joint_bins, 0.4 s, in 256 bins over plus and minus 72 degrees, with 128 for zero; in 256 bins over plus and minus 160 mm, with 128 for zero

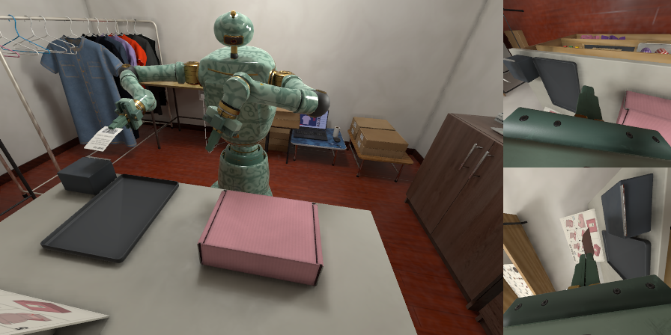R joints 108 62 -102 123 16 -61 21, 666 -245 930, 97 13 -20, -20 -3 -98, 0. L joints 107 40 -77 96 115 -90 80, 629 126 916, 29 -37 -89, 11 93 -35, 0. Torso joints 157. Base. Camera 1207 474 1266, -80 -28 -54, -35 94 4

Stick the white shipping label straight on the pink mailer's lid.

123 99 134 134 152 80 145 0 128 128 128 128 128 128 128 0 128 128 128 128
